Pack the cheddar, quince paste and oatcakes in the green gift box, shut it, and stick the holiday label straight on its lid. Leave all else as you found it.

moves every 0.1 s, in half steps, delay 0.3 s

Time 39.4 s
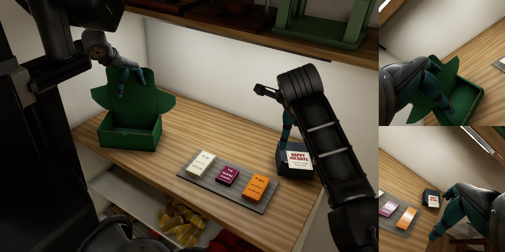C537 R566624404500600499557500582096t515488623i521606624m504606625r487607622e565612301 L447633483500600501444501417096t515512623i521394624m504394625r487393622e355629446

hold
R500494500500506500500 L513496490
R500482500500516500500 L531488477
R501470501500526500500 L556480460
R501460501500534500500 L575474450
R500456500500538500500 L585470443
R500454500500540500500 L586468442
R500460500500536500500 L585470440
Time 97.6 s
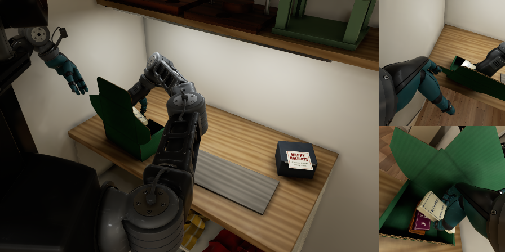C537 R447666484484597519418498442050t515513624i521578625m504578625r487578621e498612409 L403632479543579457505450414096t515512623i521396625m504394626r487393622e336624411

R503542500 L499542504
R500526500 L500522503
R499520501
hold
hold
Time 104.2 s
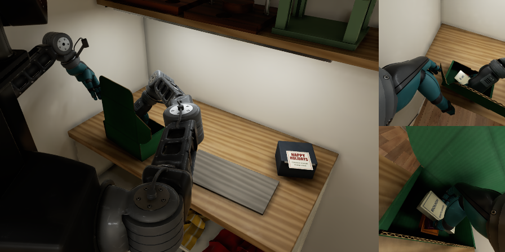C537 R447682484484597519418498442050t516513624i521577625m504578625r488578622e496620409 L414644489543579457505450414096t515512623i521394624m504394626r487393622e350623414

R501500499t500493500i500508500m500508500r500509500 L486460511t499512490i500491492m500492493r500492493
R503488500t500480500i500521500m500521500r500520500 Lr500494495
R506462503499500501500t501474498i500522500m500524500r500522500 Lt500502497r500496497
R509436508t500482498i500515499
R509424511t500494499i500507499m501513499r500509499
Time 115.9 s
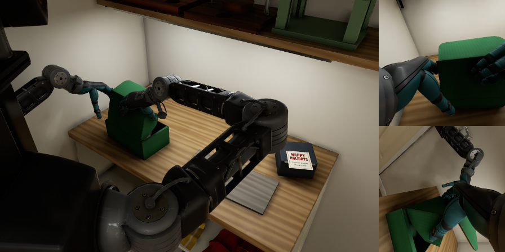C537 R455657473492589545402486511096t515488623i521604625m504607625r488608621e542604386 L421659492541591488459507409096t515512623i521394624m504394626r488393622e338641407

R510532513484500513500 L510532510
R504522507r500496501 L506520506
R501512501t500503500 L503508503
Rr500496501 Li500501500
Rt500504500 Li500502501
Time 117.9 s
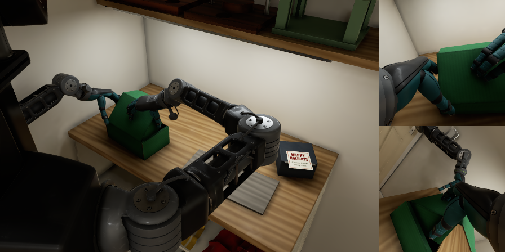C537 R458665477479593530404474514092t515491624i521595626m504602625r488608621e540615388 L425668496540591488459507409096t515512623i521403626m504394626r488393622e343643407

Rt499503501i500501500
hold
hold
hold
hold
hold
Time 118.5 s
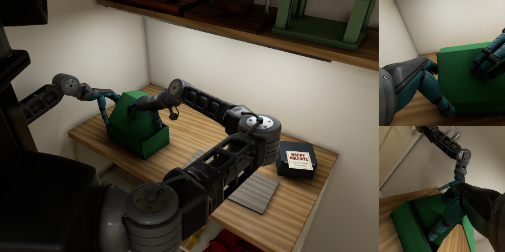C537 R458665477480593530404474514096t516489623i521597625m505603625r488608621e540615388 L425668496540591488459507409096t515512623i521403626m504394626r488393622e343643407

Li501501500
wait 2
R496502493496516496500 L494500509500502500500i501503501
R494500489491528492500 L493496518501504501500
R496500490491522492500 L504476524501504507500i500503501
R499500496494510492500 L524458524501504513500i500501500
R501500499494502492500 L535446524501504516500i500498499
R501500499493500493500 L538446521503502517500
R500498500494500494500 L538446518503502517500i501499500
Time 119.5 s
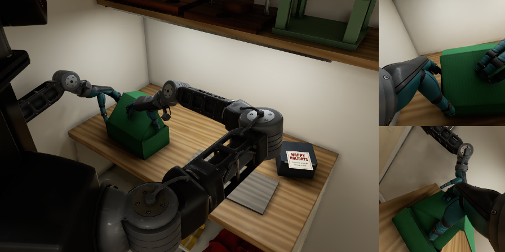C537 R457665475487595529406479527095t515490624i521597625m505603625r488609621e541609387 L425666500537592488457506410096t515512623i521406627m504394626r488393622e346640409

R499498499494500494500e492480506 L538446518503502517500i501501501
R500496500494500494500e490480507 L540446520503504517500i501502501
R500496500494500494500e492486506 L540452514504502518500i500494499
R497496500493500493500e489490509 L554472486504502521500i500491498
R499496499491500492500 L563496456504504524500i500490497e530476498
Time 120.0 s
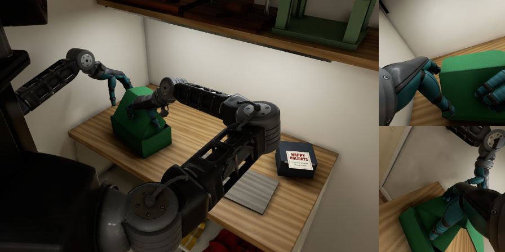C537 R458664474492597524405485529093t515491624i521597625m504600626r488608621e539606388 L434652505524596488455501411096t515512623i521404627m504394626r488393622e361626414

R497494500491500492500t499498499i500506500m500505499r500499500 L551528446503504523500i501495498e501498499
R497494503493500493500t496499499m500506499r500500499 L525550449501504518500i503502501
R494490506493498493500t493501500i500504500r500501500 L508556458499506510500i507509505
R496488507491498492500t492503501i500503499r500501500 L500550466i508513506
R494488506491498492500t491504501 L491542475i503512505m503506501
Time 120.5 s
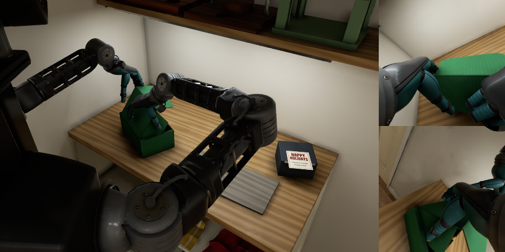C537 R458664473498598518405493530096t522485622i521601625m504602625r488606622e537603390 L444650501505600492455496411096t515512623i514384619m503393625r488393622e372616415

R494490506491498492500t490507501 L493532473i501513505m504508501
R500492508491494492500t489509502 L496530473i500514505m505510502
R503494511490492490500t490509502 L500530475496506501500i499515505m506511502r501503501
R506500517490490490500m499499501r498497501 L504532482i499516505m507513502r502503501
R509506520489490489500t489509502 L510534484i498516505m508514503r502504501
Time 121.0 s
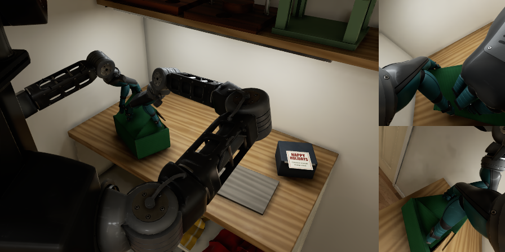C537 R458662473504599512405500530096t519483621i521605625m505606625r489609621e534600392 L442658496503600493455495411096t515512623i524388622m498387623r486391621e365622415

R510514521489492489500t488510502m497497502 L515538484i498517505m509516503
R510518521489492486500t486512502m497495502r497495502 L517538486i498518505m510516503r503505501
R511528523489492483500t485513503m497493503r496494502 L530526496i497519505m510517503
R513536524486492480500t485514503m496491503r496493502 L538504507i497519505m511518503r504504501e566472498
R513544524484492479500t483516503m496490503r495491503 L533476518i496519505m512517503e574446497
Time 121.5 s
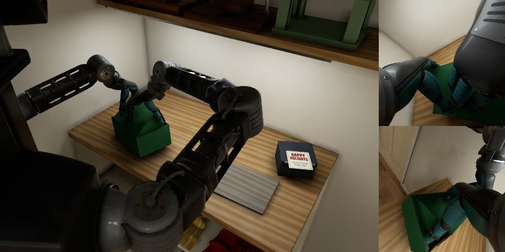C537 R459662475507599508403505523096t521483621i521605625m506611624r489610620e530601395 L441661497503600494456496410096t515512623i523389622m498388623r486392621e365624415

R510550521482492476500t481520504m496487503 L518452524m513516502e569432493
R503544517m498487503r497489504e439506530 L493430527i497514503m513515502r502498500e554432491
R504544510489496483500t486517503m499490502r498489503e455510523 L466432531i498506501m509512501r499497499e540444491
R503534500m501490502r500495501 L463458523i500493499m500495500
R504524496t507494500r502503499 L489484506i500486497m496489499r499498500
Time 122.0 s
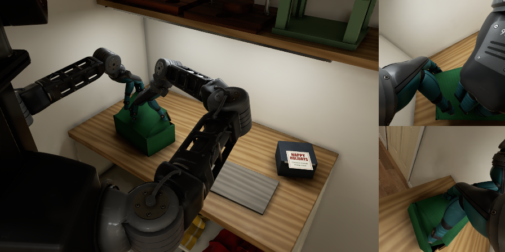C537 R462665480513599504402512516096t511488622i521605624m502608625r486609621e524603399 L445656504502600492454494411093t515512623i520405627m508402626r489396622e378615414

R508522494t511488499r502506499 Li500486496m494489498
Rt511488499m502494502
R506522494m502494502r501503499
Lm499499500
Rm503495502
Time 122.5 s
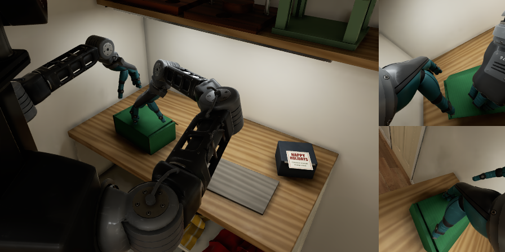C537 R462669482515599502402515515096t511493624i521605624m501605625r487605622e519605402 L440648508502600491453493412096t515512623i521399626m506396626r488393622e384607412

hold
hold
Rm503496502 L500504494
hold
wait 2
Rm503496502
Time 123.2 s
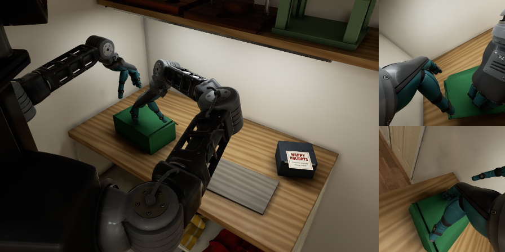C537 R462669482515599502402515515096t515488623i521605624m503605625r487607621e519605402 L440648507502600491453493412096t515512623i521399626m504394625r488393622e383608412

hold
hold
Rm503497502
hold
hold
hold
hold
hold
hold
hold
Rm502497501
hold
hold
hold
hold
Rm503498502
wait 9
Rm502498502
hold
hold
hold
hold
hold
hold
Rm502498501
hold
hold
hold
hold
hold
hold
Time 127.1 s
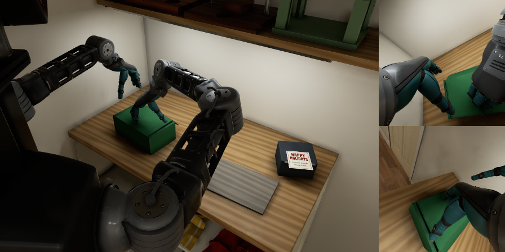C537 R462669482515599502402515516096t515488623i521605624m504606625r487607621e519605402 L440648507502600491453493412096t515512623i521398625m504394625r488393622e382608413

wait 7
R506512489
R507500487
R510474484
R510444487
R511422491m500499500e508456489
R510420490m498501499
R510430490m498502499
R507446493
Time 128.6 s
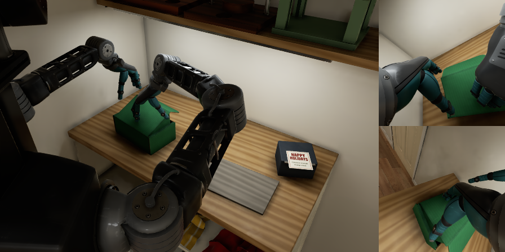C537 R464661479518598500403518515096t515488623i521605624m506605626r487607621e521602401 L440649507502600491453493412096t515512623i521398625m504394625r488393622e382608413

R504470496
hold
R500500500
hold
hold
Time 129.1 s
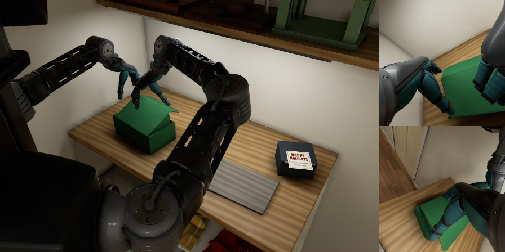C537 R466648478519598500403518515096t515488623i521605624m504606625r487607621e522595399 L440649507502600491453493412096t515512623i521398625m504394625r488393622e382608413

hold
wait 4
R503502503504504507500 L476496496497502503500
R506504506509508514500 L452494486493504507500
R509508508514514523500 L440490463489506511500e407496515
R509508511517516528500 L456490437487510513500e405494513
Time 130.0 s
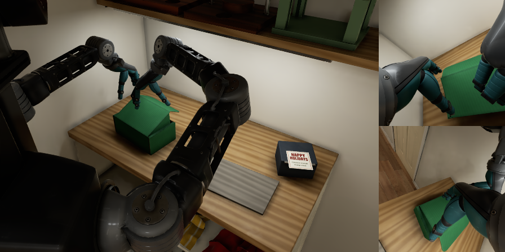C537 R466648478519598500403518514096t515488623i521605624m504606625r487607621e522595399 L440649507502600491453493412096t515512623i521398625m504394625r488393622e382608413

R514510511519518530500 L493488417489510511500e424492506
R514510511519518530500 L528490409489506509500e458492500
R513506513519516530500 L544490416490504507500
R513510513519516530500 L537496435492504506500
R510510510520518531500 L520498463
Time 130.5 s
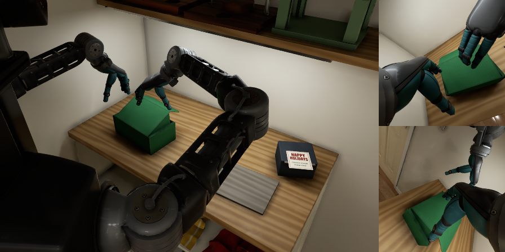C537 R468650481498599512404494528096t515488623i521605624m504606625r487607621e533600393 L431646493492598483448482417096t515512623i521398625m504394625r488393622e362608416

R511512511520518531500 L508498486
R513512513519516530500
R513512513519516530500
R516514513520518531500
R517516514520518531500
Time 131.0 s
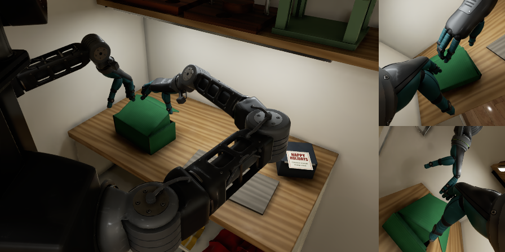C537 R470652485476592531415465539096t515488623i521605624m504606625r487607621e543609385 L437645482489597479447477418096t515512623i521398625m504394625r488393622e360606416

R520518517519518530500
R524520518520516528500
R540526522520516528500
R552532527519516530500
R550534529516514524500e467604479
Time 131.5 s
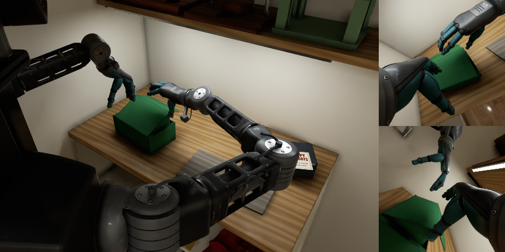C537 R473655489460577550434438542096t515488623i521605624m504606625r487607621e548624377 L437645482489597479447476418096t515512623i521397625m504394625r488393622e360606416

R535530527511510517500e463582489
R517518517506506508500e475546497
R504506507e490516499
hold
hold
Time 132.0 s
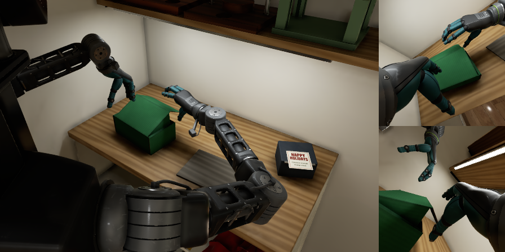C537 R484662496453561564452421539096t515488623i521605624m504606625r487607621e543647371 L437645482489597479447476418096t515512623i521397625m504394625r488393622e360606416

hold
hold
L500498503
hold
L500498503
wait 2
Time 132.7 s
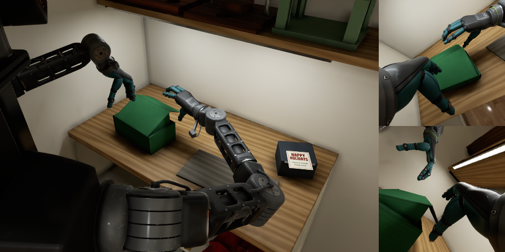C537 R484662496453560564453421539096t515488623i521605624m504606625r487607621e542649371 L437645482489597479447476418096t515512623i521397625m504394625r488393622e360606416

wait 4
R487500510
R477500520e477512520
R470498527e468518524
R475492523e473512521
R483476511e492494514
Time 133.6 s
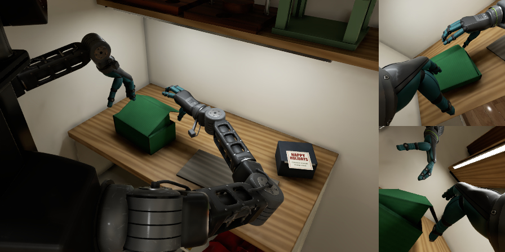C537 R482662497453560564453421539096t515488623i521605624m504606625r487607621e541649372 L437645482489597479447476418096t515512623i521397625m504394625r488393622e361606416

R492458500
R493450493
R490452487
R486454483
R486456483t501500500
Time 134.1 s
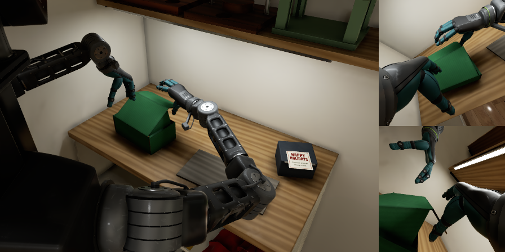C537 R478657501453560564453421539096t515488623i521605624m504606625r487607621e538650376 L437645482489597479447476418096t515512623i521396625m504394625r488393622e361606416

R484462485
R489472486
R506490483t500501500
R523506480499500499500t500502500
R534512477492498497500
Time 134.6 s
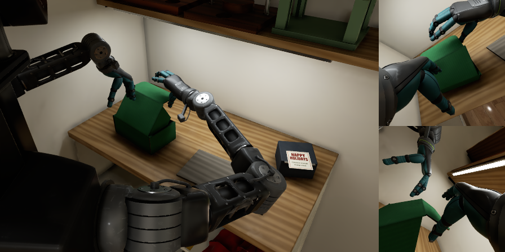C537 R474645497453560564453421539096t516487622i521605624m504606625r487607621e543643376 L437645482489597479447476418096t515512623i521396625m504394625r488393622e361606416

R535506479483494494500t499500501
R525500491475492492500
R514500503469490489500e509432523 L501500501
R507500510466490489500e497434534 L504508507
R507500513465490487500 L509516511
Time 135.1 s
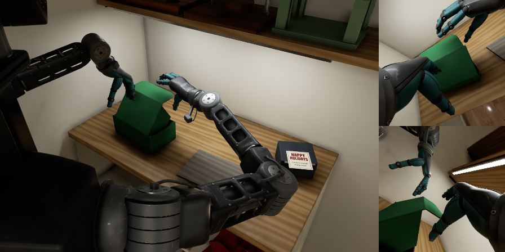C537 R480646491453566558450426544096t515489623i521605624m504606625r487607621e548639371 L437645482489597479447476418096t515512623i521396625m504394625r488393622e361606416

R506502511463490489500
R503500511465490487500 L503504503
R503500511465492487500
R503500511465492487500
R504500510470492490500
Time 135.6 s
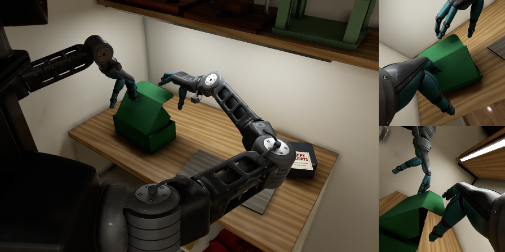C537 R483647493456584531439447559096t515488623i521605624m504606625r487607621e547625379 L439647484489597479447476418096t515512623i521396625m504394625r488393622e363607416

R501500507477494492500
R501502504486496494500
R501500501
hold
hold
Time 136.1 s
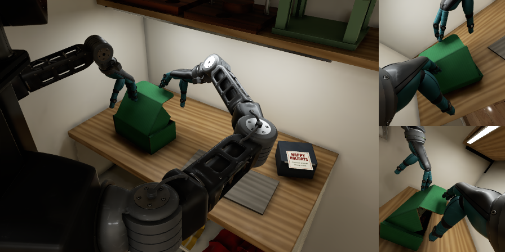C537 R483648494462592507432467565096t515488623i521605624m504606625r487607621e537618390 L438647484489597479447476418096t515512623i521396625m504394625r488393622e363607416

hold
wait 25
R491504492 L504498504
R484510485 L507496507
R489528489 L509498508
R497542500 L509504508
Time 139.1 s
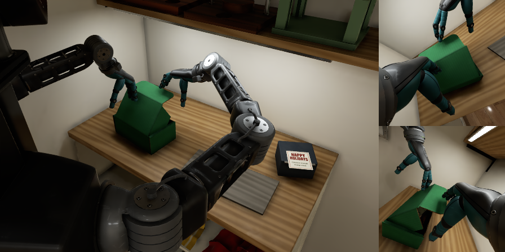C537 R483648494463593505431470566096t515488623i521605624m504606625r487607621e536617391 L438647484489597479447476418096t515512623i521396625m504394625r488393622e363607416

R501548504e496516501 L507508510
R499544501e499510499 L509510508
R497540497 L509510508
R494540494 L507510507
R493538493500500500500 L506508506
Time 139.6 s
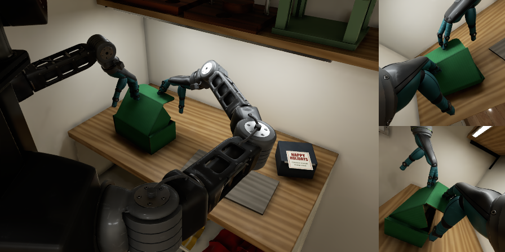C537 R482654493464593505431470566096t515488623i521605624m504607625r487607621e537620390 L440647486489597479447476418096t515512623i521396625m504394625r488393622e367607415

R490534490 L504508507
R489528489 L503508506
R491524489 L504506504
R496516493
Ri502500500
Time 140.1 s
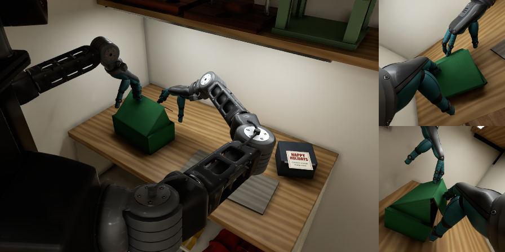C537 R481664492463593505431469566096t515488623i520606624m504607625r487607621e538624389 L442649488489597479447476419096t515512623i521396625m504394625r488393622e371608415

hold
L499500501
hold
hold
hold
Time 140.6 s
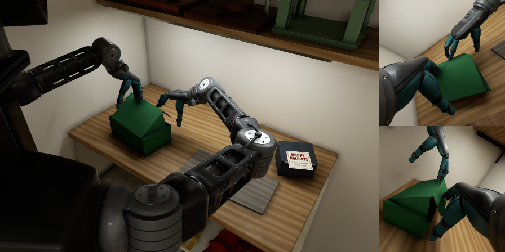C537 R480667490463593505431469566096t515488623i521605624m504607625r487607621e538625388 L443650488489597479447476418096t515512623i521396625m504394625r488393622e372608415

Ri501502499
hold
hold
hold
hold
Ri501503499
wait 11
Ri500501499
hold
hold
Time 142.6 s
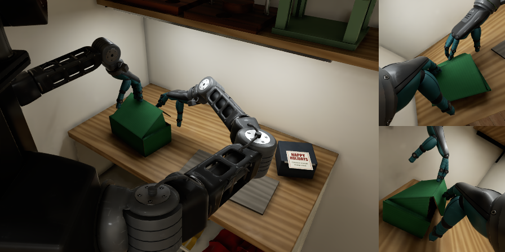C537 R480667490463593505431469566096t515488623i521605624m504607625r487607621e538625388 L443650489489597479447476418096t515512623i521396625m504394625r488393622e372608415

Ri501502499
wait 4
Ri501503498 L494492494503500500500
Ri501504498 L491486489507498499500
Ri502505498 L490494484518496493500
L494510483530492487500
Ri502505497 L494522480535492484500
Ri501505497 L497524480535492484500e422514496
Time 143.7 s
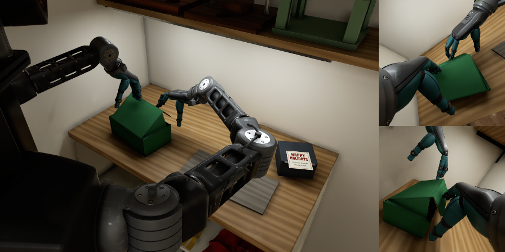C537 R480667490463593505431469566096t515488623i521605624m504607625r487607621e538625388 L442648487489598483448480417096t515512623i521396625m504394625r488393622e369608415

L499526482535492484500
Ri501505497 L500524483537492486500
Ri501505497 L500526483537492486500
Ri501505497 L500524483535492484500
L499524484537492483500
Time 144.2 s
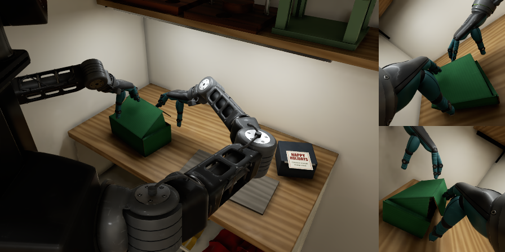C537 R480667490463593505431469566096t515488623i521607624m504607625r487607621e538625388 L441654484502599514453514413096t515512623i521396625m504394625r488393622e349612415

L497524486538490484500
L499524484537490486500
L500524486537492486500e487552487
L500524489538492484500e496552487
L501524490538490484500
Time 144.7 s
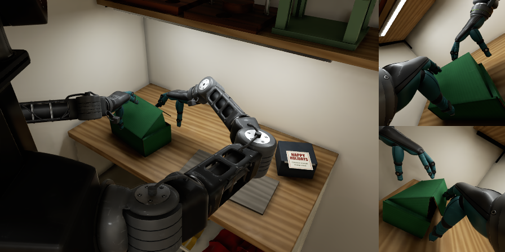C537 R480667490463593505431469566096t515488623i521608623m504607625r487607621e538625388 L442659481513588546464547419096t515512623i521396625m504394625r488393622e340622412

L506524494534492486500
L510526501528494489500
L511520508520496494500
L513512510
L507504507
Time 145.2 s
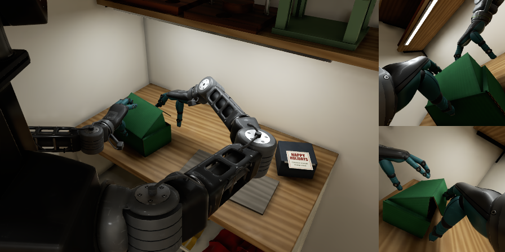C537 R480667490463593505431469566096t515488623i521608623m504607625r487607621e538625388 L443664480519568571477574436096t515512623i521396625m504394625r488393622e339635409

L501502504501500499500
Lt502499501
hold
Lt503498501
R499502499 Lt503497501
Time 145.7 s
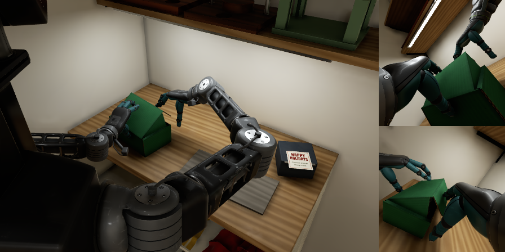C537 R480667490463593505431469566096t515488623i521608623m504607625r487607621e538625388 L444666481520562576479578441096t513514622i521396625m504394625r488393622e342640408

R496504496 Lt503496501
R493506493 Lt503496501
R490506490
R489502489i502503498 Lt504495501
R487496490
R486492489i503503498
